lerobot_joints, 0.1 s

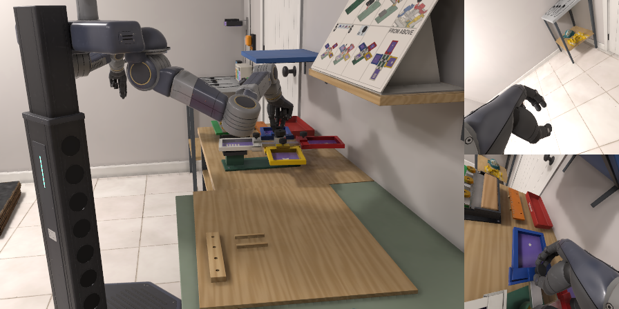R joints 66 69 -77 92 61 -66 13, 552 -315 107, 0 1 -100, 99 16 0, 16, tips 15 31 124, 24 61 125, 6 64 125, -10 41 58, -21 41 52. L joints 78 72 -72 97 40 -93 61, 467 492 154, -1 0 -100, -58 -82 1, 34, tips 15 -22 124, 24 -71 125, 6 -71 125, -10 -41 66, -21 -39 60. Torso joints 535. Base. Camera -732 -1259 517, 71 64 -31, 67 -75 -2
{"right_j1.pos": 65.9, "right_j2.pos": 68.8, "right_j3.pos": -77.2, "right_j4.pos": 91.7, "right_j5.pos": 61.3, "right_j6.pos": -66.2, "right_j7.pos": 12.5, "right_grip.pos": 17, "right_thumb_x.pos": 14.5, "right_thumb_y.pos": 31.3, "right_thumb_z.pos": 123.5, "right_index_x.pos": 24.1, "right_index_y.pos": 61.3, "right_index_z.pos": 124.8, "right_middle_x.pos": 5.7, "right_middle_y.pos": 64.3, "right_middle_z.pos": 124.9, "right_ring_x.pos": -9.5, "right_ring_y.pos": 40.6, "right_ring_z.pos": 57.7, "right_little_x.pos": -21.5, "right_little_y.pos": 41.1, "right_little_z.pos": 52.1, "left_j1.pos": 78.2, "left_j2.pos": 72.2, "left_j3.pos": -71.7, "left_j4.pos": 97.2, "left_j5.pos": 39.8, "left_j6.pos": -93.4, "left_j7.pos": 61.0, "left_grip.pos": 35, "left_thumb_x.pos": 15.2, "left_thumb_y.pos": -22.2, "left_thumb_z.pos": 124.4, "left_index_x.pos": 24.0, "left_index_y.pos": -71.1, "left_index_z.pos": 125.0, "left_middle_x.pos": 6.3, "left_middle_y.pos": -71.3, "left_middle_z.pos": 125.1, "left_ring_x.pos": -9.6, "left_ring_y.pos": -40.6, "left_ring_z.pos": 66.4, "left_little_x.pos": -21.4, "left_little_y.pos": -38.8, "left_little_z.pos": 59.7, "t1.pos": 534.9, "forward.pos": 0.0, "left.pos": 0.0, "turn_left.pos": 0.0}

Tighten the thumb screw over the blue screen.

{"right_j1.pos": 61.9, "right_j2.pos": 67.8, "right_j3.pos": -78.0, "right_j4.pos": 96.0, "right_j5.pos": 43.5, "right_j6.pos": -75.8, "right_j7.pos": 43.6, "right_grip.pos": 2, "right_thumb_x.pos": 17.9, "right_thumb_y.pos": 58.0, "right_thumb_z.pos": 112.6, "right_index_x.pos": 21.8, "right_index_y.pos": 48.9, "right_index_z.pos": 120.0, "right_middle_x.pos": 5.3, "right_middle_y.pos": 49.5, "right_middle_z.pos": 118.1, "right_ring_x.pos": -9.5, "right_ring_y.pos": 41.1, "right_ring_z.pos": 56.2, "right_little_x.pos": -21.4, "right_little_y.pos": 41.8, "right_little_z.pos": 50.5, "left_j1.pos": 78.2, "left_j2.pos": 72.2, "left_j3.pos": -71.7, "left_j4.pos": 97.2, "left_j5.pos": 39.8, "left_j6.pos": -93.4, "left_j7.pos": 61.0, "left_grip.pos": 36, "left_thumb_x.pos": 14.6, "left_thumb_y.pos": -21.6, "left_thumb_z.pos": 124.4, "left_index_x.pos": 24.0, "left_index_y.pos": -71.1, "left_index_z.pos": 125.0, "left_middle_x.pos": 5.8, "left_middle_y.pos": -71.0, "left_middle_z.pos": 125.0, "left_ring_x.pos": -9.6, "left_ring_y.pos": -40.6, "left_ring_z.pos": 65.8, "left_little_x.pos": -21.2, "left_little_y.pos": -38.7, "left_little_z.pos": 59.7, "t1.pos": 535.0, "forward.pos": 0.0, "left.pos": 0.0, "turn_left.pos": 0.0}
